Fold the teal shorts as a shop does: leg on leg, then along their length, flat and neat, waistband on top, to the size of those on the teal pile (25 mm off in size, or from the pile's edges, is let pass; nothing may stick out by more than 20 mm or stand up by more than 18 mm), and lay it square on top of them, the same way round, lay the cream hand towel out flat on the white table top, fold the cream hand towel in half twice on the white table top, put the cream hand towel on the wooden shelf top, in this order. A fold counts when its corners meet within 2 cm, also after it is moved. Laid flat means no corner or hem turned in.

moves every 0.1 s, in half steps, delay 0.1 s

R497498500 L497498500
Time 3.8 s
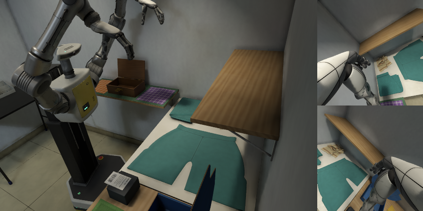C531 R452565457500600500597500477104t509490633i525612635m507613635r489613631e373571427 L485556584500600500403500522104t509510633i525388635m506387635r489387631e418561646

B503500499
B509500498
B518499496
R504502501 B528498493
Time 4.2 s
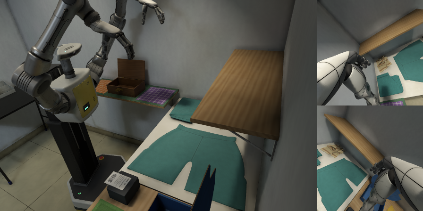C531 R453564456500600500597500477104t509490633i525612635m507613635r489613631e374571427 L486556583500600500403500523104t509510633i525388635m506387635r489387631e420561645

B536498491
L504502498 B543498490
B548497488
B552496487
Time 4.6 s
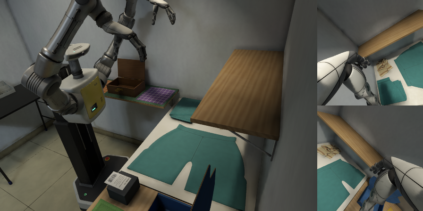C531 R467565448500600501597500474104t509490633i525612635m507613635r489613631e385571422 L504556574500600500403500525104t509510633i525388635m506387635r489387631e437561639

B554497487
B554497487
B553497487
B550497488
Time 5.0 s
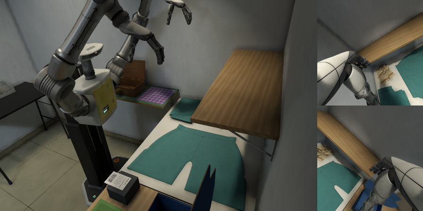C531 R484565436500600501595500470104t509490633i525612635m507613635r489613631e401571413 L527556561500600500404500529104t509510633i525388635m506387635r489387631e461561628

B546497489
B540497490
B532498492
B524499494
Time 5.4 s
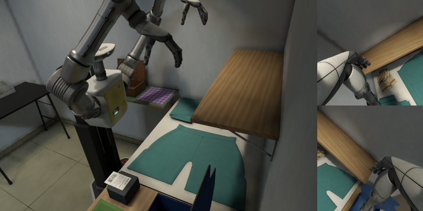C531 R499565425500600501594500467104t509490633i525612635m507613635r489613631e415571405 L545556549500600500405500532104t509510633i525388635m506387635r489387631e483561618

B515499496
hold
hold
hold
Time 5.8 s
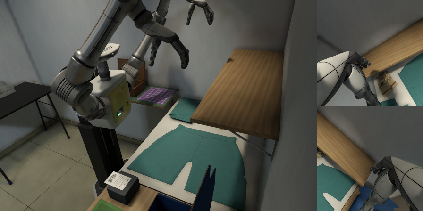C531 R502565422500600501594500466104t509490633i525612635m507613635r489613631e420571402 L550556545500600500406500533104t509510633i525388635m506387635r489387631e490561615

hold
hold
hold
hold
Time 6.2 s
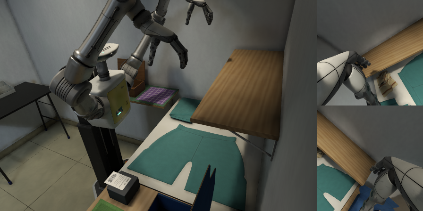C531 R502565423500600501594500466104t509490633i525612635m507613635r489613631e420571402 L549556546500600500406500533104t509510633i525388635m506387635r489387631e490561614

hold
R495498504 L495500504
R495510504t501503501i500496501m500496500r500496500 L497512500t501496501i500504501m500504500r500504500
R495522504t501507501i500493501m500493500r500493500 L498526499500502500500t501493501i500507501m500507500r500507500
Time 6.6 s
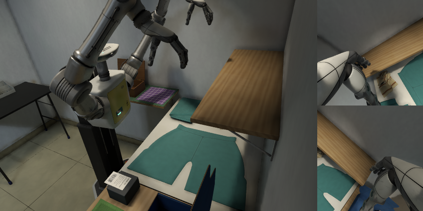C531 R502565423500600501594500466104t509490633i525612635m507613635r489613631e420571402 L549557546500600500406500533104t509510633i525388635m506388635r489387631e490561615

R494536505500502500500t502510501i500490500m500490500r500490500 L498544496t502490500i500510500m500510500r500510500
R491548509500504500500t502511500i500490499m500489500r500490500 L496560495500502500500t502490500i500510500m500511500r500511500
R487562511500504500500t501509499i500491499m500489500r500489500 L495574496500504500500t502490500i500510500m500511500r500511500
R487570511500504500500t501509500i500491500m500489500r500489500 L495582494t502490500i500510500m500511500r500511500e508530537
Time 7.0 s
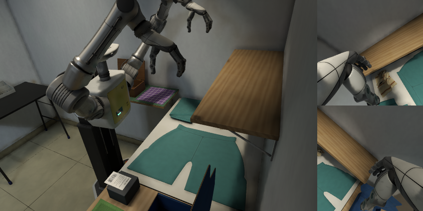C531 R501574424500600500593500464082t511502634i525599635m506600635r489601631e418574398 L549568544500600501406500535082t511498634i525400636m506400635r489399631e492565619

R490574510500504500500t501509500i500490500m500489500r500489500 L496586492499504502500t502490500i500510500m500511500r500511500e507528532
R491574509500504500500t502510500i500489500m500489500r500489500 L497586490500504500500t502490500i500510500m500511500r500511500e509528529
R494574508500504500500t502509500i500495500m500495500r500495500 L500588490500504500500t501497500i500504500m500505500r500505500e512530524
R495574506502504501500t500503500i500495500m500495500r500495500 L498586489t501497500i500504500m500505500r500504500e512528521
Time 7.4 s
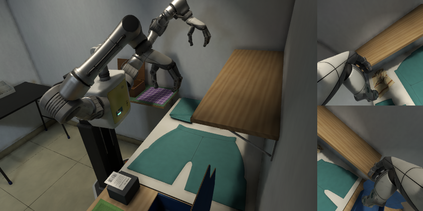C531 R499591426500600500592499462057t512513634i525587635m506587635r489587631e413580393 L549586542500600501407500537057t513486634i525413636m506413635r489413631e493571627

R497576508502504501500t500503500r500498500 L499586487497502500500t500497500i500503500m500502500e513528517
R497576508500506500500t500503500i500497500m500498500 L499586487497504500500e514526515
R497576508500506500500t501514498i500492499m500496499 L499586487t500492499i500505499m500502499
R498576506500504500500t500501500i500499500m501500500 L499586487500502500500t500499500i500501500m500501500
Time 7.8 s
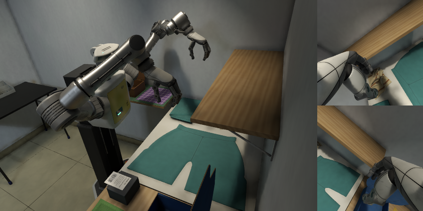C531 R499607427500600500591500458049t513518634i525583635m506584635r489585631e410586389 L549605539500600500408500540051t513483634i525416636m506416635r489415631e495577631

R501578506500504500500i500502500m500501500 L499586487
R500578507500506500500 L501584486i500498500
R500578507500506500500e502514494 L501586486t500501500m500499500e520522497
R501580508500506500500 L499586484e520520492
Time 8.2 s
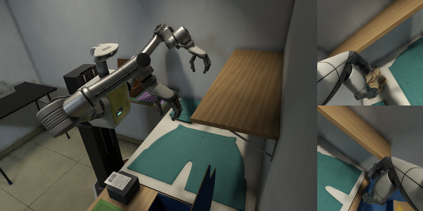C531 R499625428500600500589500455049t513519634i525584635m507584635r489585631e409590387 L550624536500600500408500540049t513482634i525417636m506417635r489415631e499582632

R503582507501506498500 L499586484e525524489
R505586506501506498500 L500590483e531528485
R508588506500506500500 L501592478e536530481
R513590507500506500500 L502592477e536530477
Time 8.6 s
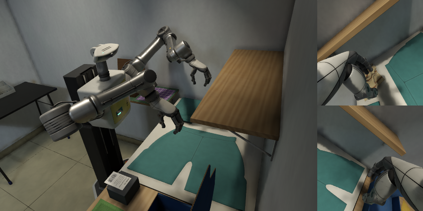C531 R500643430500600500587500451049t513518634i525584635m506584635r489585631e411593385 L550644532500600500408500540050t513482634i525416635m506416635r489415631e504587631

R515592506500506500500 L502592477
R514590505500506500500 L502590477
R515586503500506500500 L505584476
R517582500500508500500 L506582477
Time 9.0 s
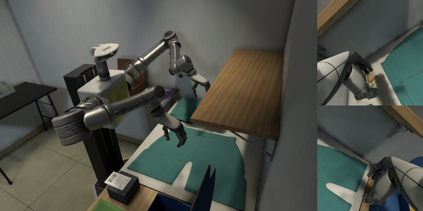C531 R504663430500600500585500447050t513518634i525584635m506584635r489585631e418598385 L551663527500600500408500540050t513482634i525416635m506416635r489415631e512594625

R518576498500508497500 L509576477
R518570496500508497500e542524503 L512570479e531538468
R523562489500508500500 L518562478
R531556485500510500500 L521558478
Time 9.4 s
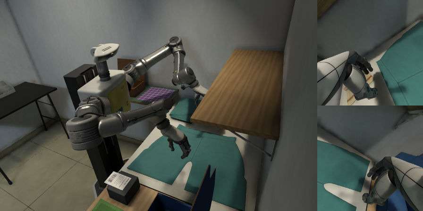C531 R508680430500600500581500442050t513518634i525584635m506584635r489585631e427604385 L554680522500600500408500540050t513482634i525416635m506416635r489415631e520603619

R541554478500510500500 L529554477
R554550470498510499500 L536550474
R564546462498512499500 L541546470
R571542460500512497500 L544542470e522530456
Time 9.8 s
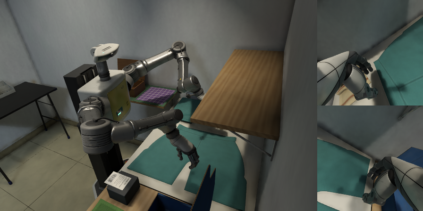C531 R519691424499600500577500436050t513518634i525584635m506584635r489585631e436610386 L561691516500600500408499540050t513482634i525416635m506416635r489415631e525611612

R568534460500512497500 L543534472
R561526463498510499500 L540526475
R548516471498508499500 L530518482
R532510479500506497500 L520512490
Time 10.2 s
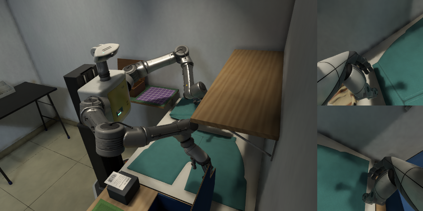C531 R533699415499600500571501430050t513518634i525584635m506584635r489585631e445617389 L570699510499600500408499540050t513482634i525416635m506416635r489415631e529616604

R517502490 L511502495
hold
hold
hold
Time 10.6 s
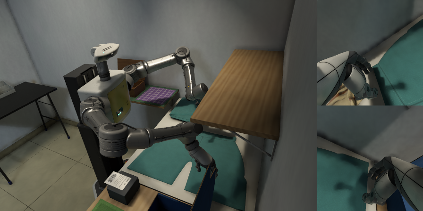C531 R536700413500600500570500428050t513518634i525584635m506584635r489585631e448619390 L573700509500600500408500540050t513482634i525416635m506416635r489415631e530618602

hold
hold
R497496500
L496498502
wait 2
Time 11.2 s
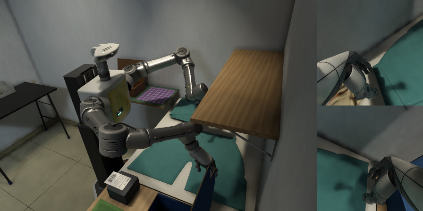C531 R536700413500600500570500428050t513518634i525584635m506584635r489585631e447619389 L573700509500600500408500540050t513482634i525416635m506416635r489415631e530618602

hold
R505500496 L503500500500502500500
R515502489 L507502497500504500500
R527506480 L512506494500504500500
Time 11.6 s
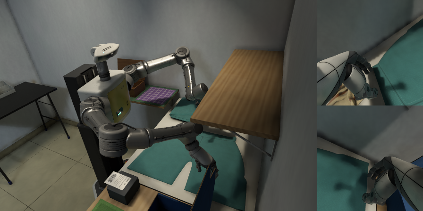C531 R537700413500600500570500428050t513518634i525584635m506584635r489585631e448619390 L573700509500600500409500541050t513482634i525416635m506416635r489415631e530618602

R535510471 L517510490500504500500
R542516466500500500500 L522516486500504500500
R546520464 L525520486498504499500
R547524462 L525524486498504499500e507516473
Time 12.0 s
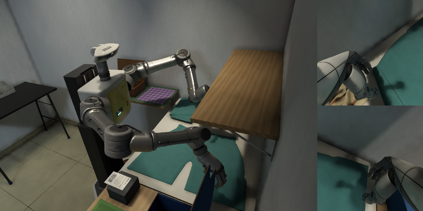C531 R546703406499600500570500428050t513518634i525584635m506584635r489585631e451622391 L577703506500600500410499544050t513482634i525416635m506416635r489415631e531620599

R546526464 L527526487500504500500e508518469
R542528466 L525528486500504500500
R541530468 L525530486
R542534469 L525532486
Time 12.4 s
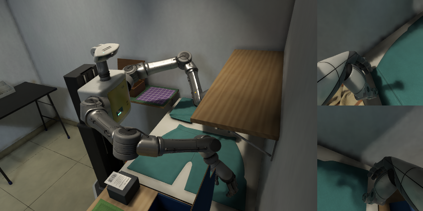C531 R556709398499600500570501429050t513518634i525584635m506584635r489585631e457628394 L583710503499600500411499546050t513482634i525416635m506416635r489415631e532624594

R539534469 L527532487
R533536475 L523534489500502497500
R527534480 L519534491
R519526487 L513526492
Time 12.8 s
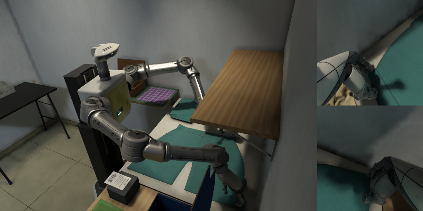C531 R564717392499600500570501428050t513518634i525584635m506584635r489585631e463636399 L589717500500600500412500547050t513482634i525416635m506416635r489415631e534631589

R513518492 L508518496
R505508496 L504506498
hold
hold
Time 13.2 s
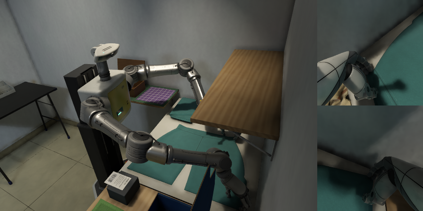C531 R567721390500600500570500429050t513518634i525584635m506584635r489585631e466640402 L591721499500600500412500547050t513482634i525416635m506416635r489415631e534635587

hold
R499502502 L499504502
R499506502 L499508502
R499506502 L497508500
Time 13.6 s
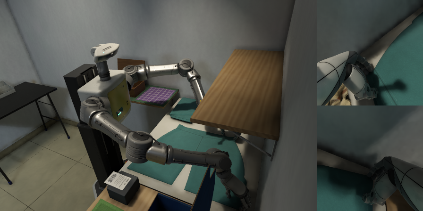C531 R567721390500600500570500428050t513518634i525584635m506584635r489585631e466640402 L591722499500600500412500547050t513482634i525416635m506416635r489415631e534635587

R497506500 L496506502e501504491
R496506502 L496506502
R498506503 L499506502
L499506502
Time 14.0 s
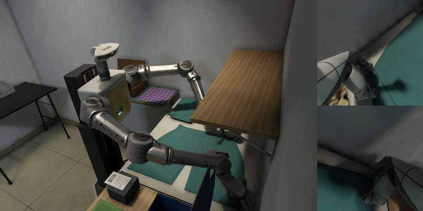C531 R567723390500600500570500428050t513518634i525584635m506584635r489585631e467641402 L591723499500600500412500547050t513482634i525416635m506416635r489415631e534636586

hold
hold
R499502502 L499504502
R499506502 L499506502
hold
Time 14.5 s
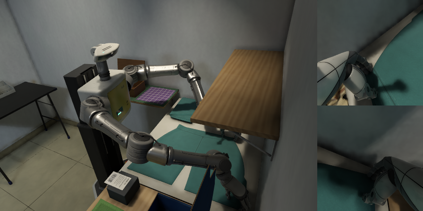C531 R567724390500600500570500428050t513518634i525584635m506584635r489585631e467642403 L591724499500600500412500547050t513483634i525417635m506416635r489415631e534637586

L499506502
Lm500500501
Rm500500501 Lt500499501
Rt500502500i500499500m500499500r500498500 Lt500498500i500501500m500501500r500502500
R495502504t501505500i500496500m500496500r500495500 L495506504t501495500i500504500m500504500r500505500
R494502505m500495500r500495500 L494506505m500505500
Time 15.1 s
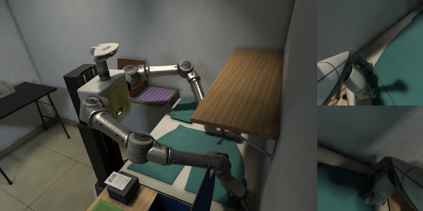C531 R567724390500600500570499428049t513518634i525583635m506583635r489584631e467642403 L591724499501600500412501547049t513482634i525417635m506417635r489416631e534637586

R494502505t501505500i500496500r500495500 L492506504t501495500i500505500r500505500
R494502505t501504500i500496500m500496500r500495500 L492506504t501496500i500504500m500505500r500505500
R494502505t501504500i500496500m500496500r500495500 L492506504t501496500i500504500m500505500r500505500
R494502505t501504500i500496500m500496500r500495500 L492506504t501496500i500505500r500505500
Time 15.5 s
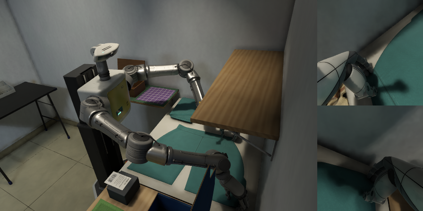C531 R566724391500600500570500429039t514523634i525578635m506578635r489577631e466642402 L590724499501600500412501547040t514478634i525422635m506422635r489423631e534637587

R495502506t501504500i500496500m500496500r500495500 L492506504t501496500m500505500r500505500
R495502506t501504500i500496500m500496500r500495500 L492506504t501496500i500505500m500504500r500505500
R494502505t501504500i500496500m500496500r500495500 L492506504t501496500i500505500m500504500r500505500
R494502505t501504500i500496500m500496500r500495500 L491506506t501496500i500505500m500504500r500505500
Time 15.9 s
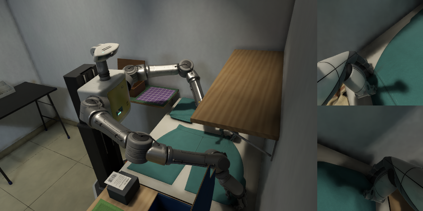C531 R565724392500600500570500429030t515528634i525574635m506573635r489571631e466641402 L589724500501600500412501547031t515474634i525426635m506427635r489429631e534637588

R494502505i500496500m500496500r500495500 L491506506i500505500m500504500r500505500
R493502507t501504500i500495500m500496500r500495500 L492506504t501497500i500506500m500504500r500505500
R493502507i500495500m500496500r500495500 L492504504t500497501i500506500m500504501r500505500
R494502505t500503501i500495500m500496501r500495500 L491504506t500497500i500506499m500504500r500505500
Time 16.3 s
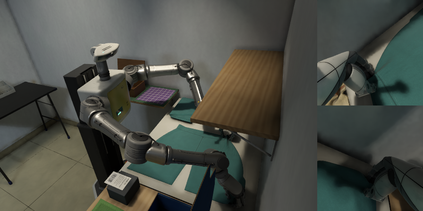C531 R565724393500600500570500428020t516532634i525569635m506568635r489564631e465641401 L588724500501600500412501547022t515470634i525431636m506432635r489435631e534637589

R494502505t500503501i500495500m500496501r500495500 L491506506t501496500i500507499m500505500r500505500
R493502507t501504500i500494500m500496500r500495500 L492506504t501496500i500506500m500505500r500505500
Rt501505500i500494500m500495500r500494500 Lm500505500r500505500
Rt501505500i500494500m500495500r500494500 Lt501497500i500505500m500505500r500505500
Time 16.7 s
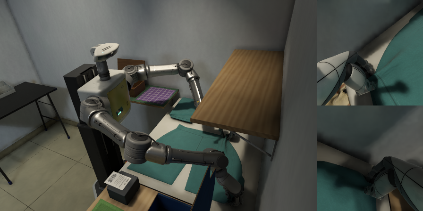C531 R564724394500600500570499429011t516536634i525564636m506564635r489558632e465640401 L587724501501600500412501547011t516465634i525437636m506438635r489442632e534637590

Rt501505500i500493499m500495500r500494500 Lt501496500i500507499m500505500r500506500
Rt501507500i500493500m500494500 Lt501495500m500505500
Rt501508499i500493499m500494499 Lt501495500i500506500m500505500
Rt501503499i499493498m500494499 L496506502i499506500m500506500
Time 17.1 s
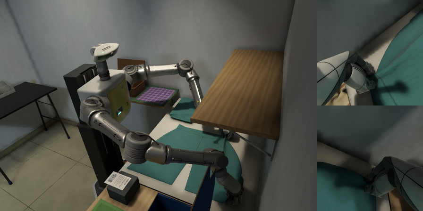C531 R564724394500600500570500429004t516538636i525558637m506559636r489552632e465640401 L587724501501600500412501547005t516464635i526442636m507442636r489448632e534637590

Rm500493499 Lt500498499i499507498m500507499
Ri500498499 Lt502481494i497510496m499506497
Rt502517496i499495498m500497498 Lt504466486i495518492m499509494
Rt504533488i497488494m499494495 Lt506455478i494523488m499513492
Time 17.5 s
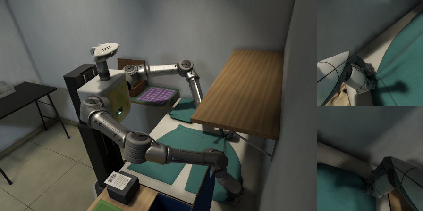C531 R564724394500600500570499428002t516535636i525551635m507555636r489551632e465640401 L587724501501600500412501547003t516464635i525445636m507445636r489448632e534637590

Rt506545479i494481490m499490493 L498506503t506456478
R497500500t507547476i493480489m499488493 L498504503t506457478
R497492500498500499500t507546476i492481490 L498502503498500499500t506457478i494524488
R496480499495500496500t506545477i492479489 L498496503498500496500t506457478
